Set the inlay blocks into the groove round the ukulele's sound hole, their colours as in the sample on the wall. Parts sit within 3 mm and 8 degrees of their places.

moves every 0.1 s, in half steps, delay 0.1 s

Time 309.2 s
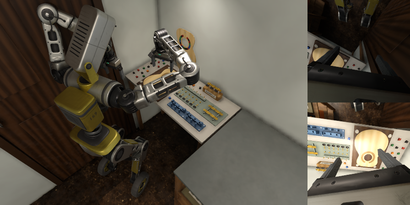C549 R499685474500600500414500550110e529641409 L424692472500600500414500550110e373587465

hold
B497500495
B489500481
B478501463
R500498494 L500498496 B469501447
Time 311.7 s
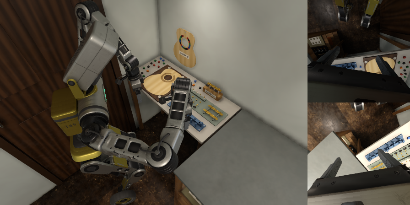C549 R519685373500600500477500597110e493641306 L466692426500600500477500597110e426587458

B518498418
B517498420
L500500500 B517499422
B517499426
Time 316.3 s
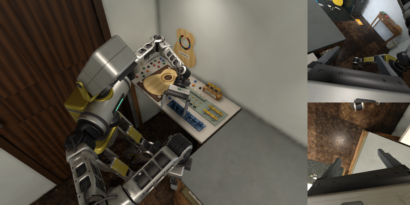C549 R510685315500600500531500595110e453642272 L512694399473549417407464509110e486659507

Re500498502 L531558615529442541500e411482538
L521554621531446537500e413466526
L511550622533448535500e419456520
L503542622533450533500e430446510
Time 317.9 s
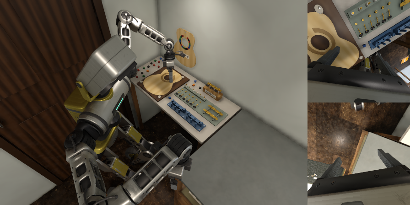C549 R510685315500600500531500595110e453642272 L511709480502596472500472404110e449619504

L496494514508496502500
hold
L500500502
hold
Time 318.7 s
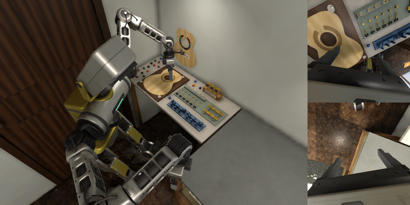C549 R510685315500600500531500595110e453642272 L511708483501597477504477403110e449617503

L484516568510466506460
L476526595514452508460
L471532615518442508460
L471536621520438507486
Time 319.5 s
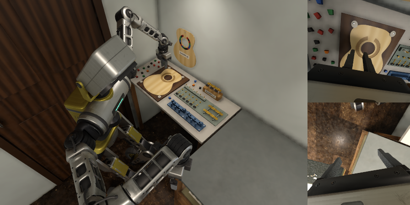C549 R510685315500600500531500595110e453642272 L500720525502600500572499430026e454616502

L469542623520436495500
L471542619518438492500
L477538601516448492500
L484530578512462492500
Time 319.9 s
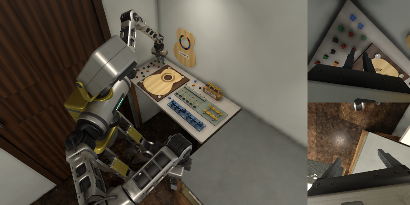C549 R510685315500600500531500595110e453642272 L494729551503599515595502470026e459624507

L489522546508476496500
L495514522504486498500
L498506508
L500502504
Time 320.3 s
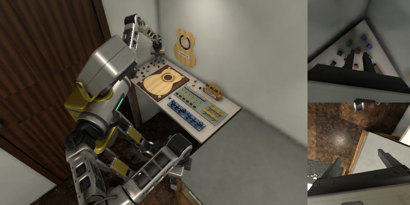C549 R510685315500600500531500595110e453642272 L492733560503598520599500486026e461628508

hold
hold
hold
L498504500500504500500
L496510502500506500500
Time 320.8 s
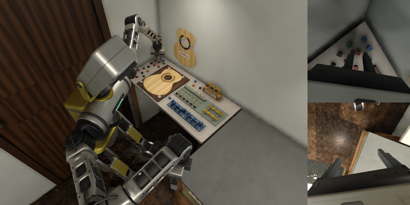C549 R510685315500600500531500595110e453642272 L492733561503598520599500484026e461628509

L498516502500506500500
L500516502
L500514504
L500512504
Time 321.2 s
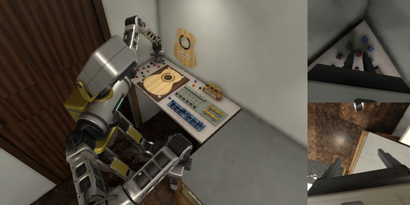C549 R510685315500600500531500595110e453642272 L491737561503598520598500482026e461630509

L500510502
L500506500
hold
hold
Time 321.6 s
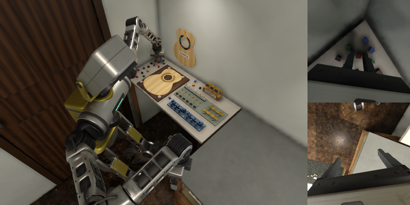C549 R510685315500600500531500595110e453642272 L491738561503598520598500482026e461632510

L500500500500500500475
hold
hold
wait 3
L500486500
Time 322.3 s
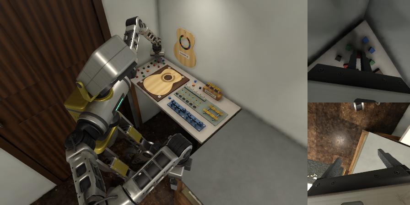C549 R510685315500600500531500595110e453642272 L491738561503598520598500482013e461632510

L500474498
L498474490500508500500
L497484478498520504500
L501488462496540506500
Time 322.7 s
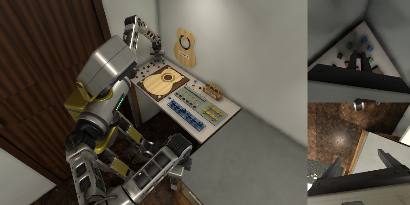C549 R510685315500600500531500595110e453642272 L491734560504598520597501478013e459627508

L507488450494556508500e470484495
L513488446494568508500
L517488446492572508500
L521488449492574508500
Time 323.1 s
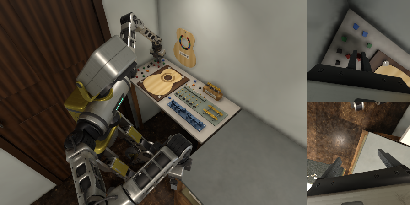C549 R510685315500600500531500595110e453642272 L493731550506599514579504439013e453624507

L525490451494576506500
L527492451494576504500
L529492453494574502500
L529494455494574500500
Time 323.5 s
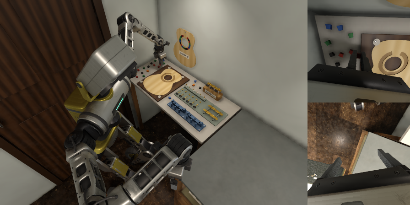C549 R510685315500600500531500595110e453642272 L498729539507600506534503406013e450625508

L531496455494576498500
L533498455496576498500
L533498457496574496500
L533500457496574494500
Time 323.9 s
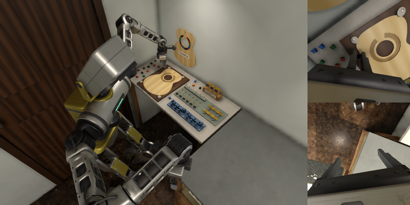C549 R510685315500600500531500595110e453642272 L505728529509600498479500402013e448629509

L531500455496574494500e496526510
L531502455496574492500e498528510
L533504457498574490500e502528510
L533506457498576488500
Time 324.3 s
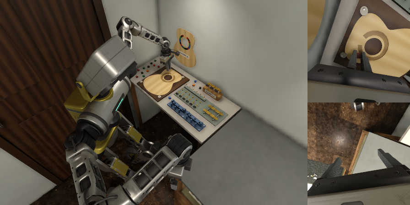C549 R510685315500600500531500595110e453642272 L512728520511599490431500427013e448634511

L531506457498572488500
L525506465498560490500
L521506475498546490500
L516510486498528494500
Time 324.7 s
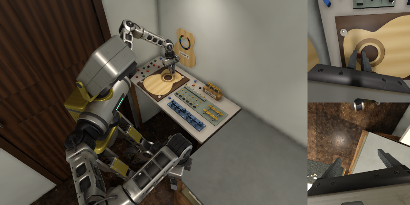C549 R510685315500600500531500595110e453642272 L518730511512598483405506468013e450639513

L510510494500514496500
L504506498
hold
L500500502500500500500
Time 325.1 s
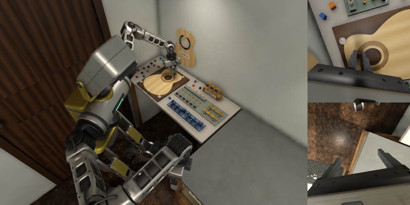C549 R510685315500600500531500595110e453642272 L520731510513597482403509477013e451640513

hold
hold
hold
L502510500
L504518500
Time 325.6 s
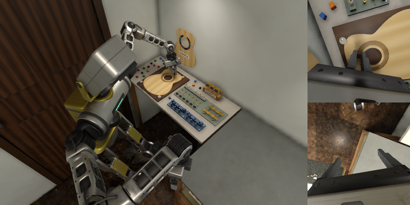C549 R510685315500600500531500595110e453642272 L520732510513597482403509478013e452641513

L502518500
L500510500
L496504500
L496502500
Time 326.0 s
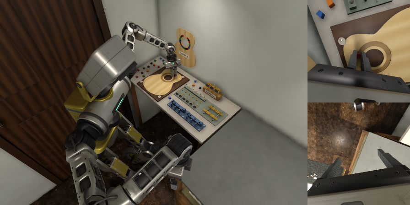C549 R510685315500600500531500595110e453642272 L520734510513597482403509478013e453641513

L494502500500500504500
L494504500500500508500
L498506502498500512500
L502508502496500514500
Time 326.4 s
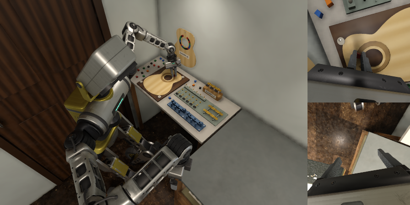C549 R510685315500600500531500595110e453642272 L520735510509598481403504478013e455642514

L504506504498500510500
hold
hold
L502502502500500500510
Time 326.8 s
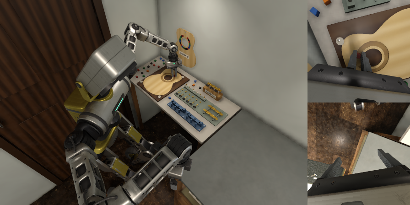C549 R509685315500600500531500595110e453642272 L520735510504598479403500478013e457643514

L500500500500500500509
hold
L500498498
hold
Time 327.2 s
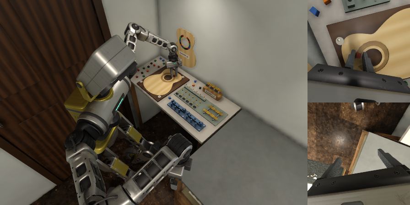C549 R510685315500600500531500595110e453642272 L520735510504598479403499478022e457643514

hold
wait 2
L500486500
L498474500
L488474504502492502500
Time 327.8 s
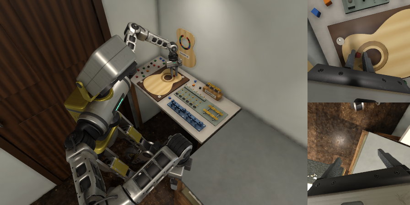C549 R510685315500600500531500595110e453642272 L520732510504598479403500478022e455642514

L472482507504482508500
L444486515506466516500
L417488522507450522500e460462489
L401490525511438524500e456452483
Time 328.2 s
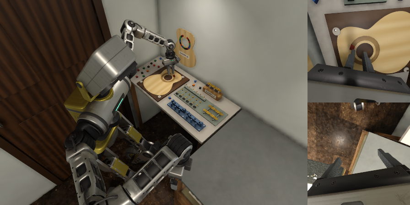C549 R510685315500600500531500595110e453642272 L508729513498599484411491455022e449636512

L395492525513434524500e461450479
L393494525515434524500
L393496527517434524500
L395498527521434523500
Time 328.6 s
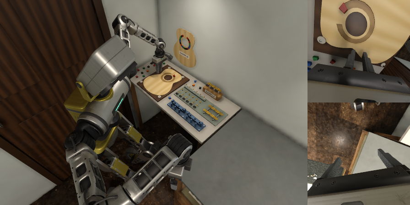C549 R510685315500600500531500595110e453642272 L486727519487599492445486417022e442625507

L395502527523436521500
L393504527524436519500
L393506527526434517500e500470482
L395510527528434517500e508476486
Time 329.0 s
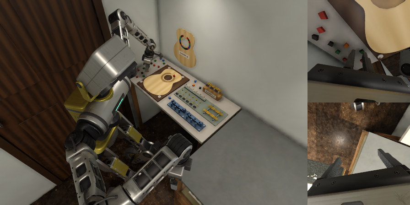C549 R510685315500600500531500595110e453642272 L463728525475597500492498400022e441616502

L397512525530438515500e518484490
L413512522526450513500
L436512516522462509500
L460514511514476506500
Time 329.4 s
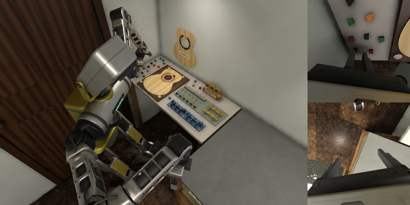C549 R510685315500600500531500595110e453642272 L445731529466594507529517406022e445614501

L480514505506488502500
L494510502502496500500
hold
L500500500
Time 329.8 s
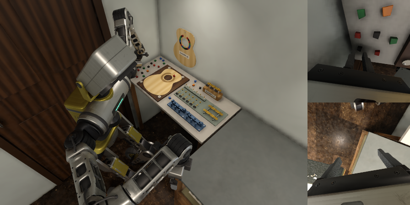C549 R510685315500600500531500595110e453642272 L442733530464593508534521408022e447615502

hold
hold
L496510500
L494520500
L494522502
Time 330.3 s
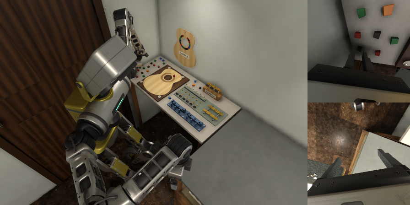C549 R510685315500600500531500595110e453642272 L441735530464593508534521408022e448616503

L494516502
L496510500
L498506500
hold
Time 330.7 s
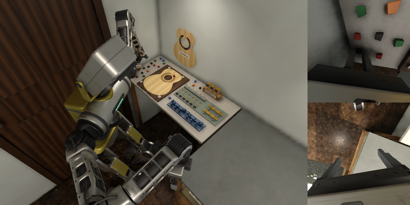C549 R510685315500600500531500595110e453642272 L440737530464593508534520408022e449618504

hold
L500500500500500500478
hold
hold
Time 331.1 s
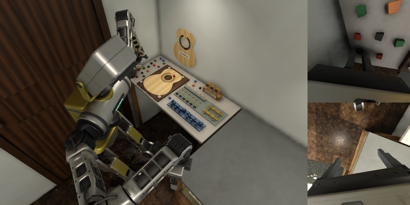C549 R510685315500600500531500595110e453642272 L440737530464593508534521408014e449618504

hold
hold
hold
L500488500
L504476500
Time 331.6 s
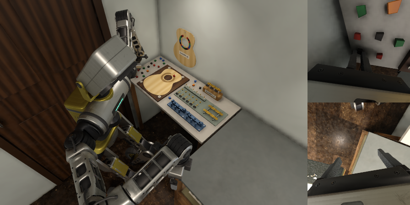C549 R510685315500600500531500595110e453642272 L440736530464593508534521408013e449618504

L516474494500494498500
L534478489500486494500
L567482480498474490500e488492494
L597482470498462486500e492498498
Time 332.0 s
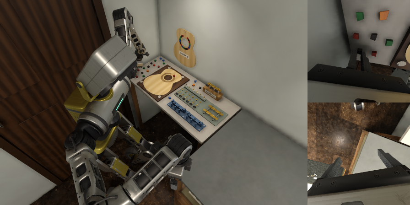C549 R510685315500600500531500595110e453642272 L448731528468595504544519412013e446614501

L617484465496454482500
L625486463494450482500
L627490461492448484500
L627492461490448486500
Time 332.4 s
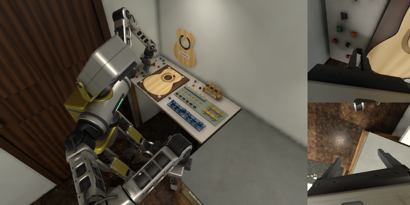C549 R510685315500600500531500595110e453642272 L474728520480598491574509434013e449616502

L627494461488450488500
L627496463488450490500
L627502463486448492500e537540521
L623504463484450492500e537546521
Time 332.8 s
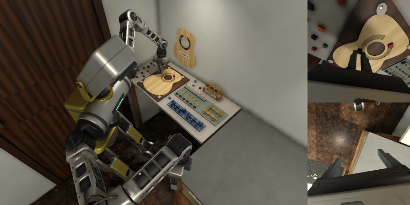C549 R510685315500600500531500595110e453642272 L501727512494597478594498466013e457623506

L603506469486458494500e534542517
L577510476490468496500
L548514485494480498500
L526514493496490498500
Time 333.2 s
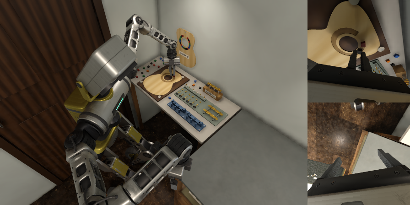C549 R510685315500600500531500595110e453642272 L519729506503595469599494490013e464630509

hold
L502502500
hold
hold
hold
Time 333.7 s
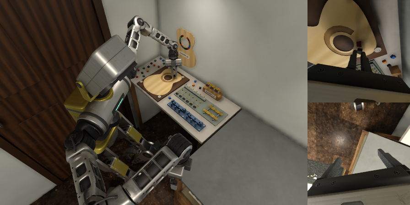C549 R510685315500600500531500595110e453642272 L520730506504595468599493491013e464632509

L500512500
L500520500
L500520502
L498512502
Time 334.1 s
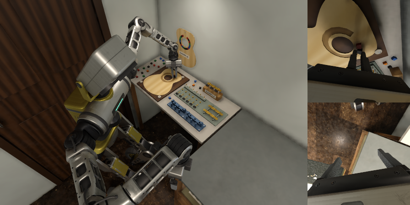C549 R510685315500600500531500595110e453642272 L520733506504595468599493491013e465633510

L496506500
L494506502
L492506502500500504500
L492506502502500508500
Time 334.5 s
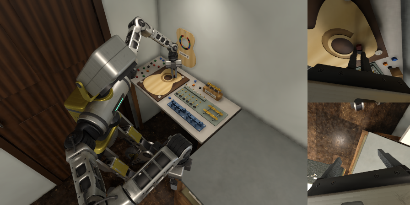C549 R510685315500600500531500595110e453642272 L519733506504595468599493491013e465633510

L498508500502500514500
L502510500502500516500
L502512500
L502512500500500504500
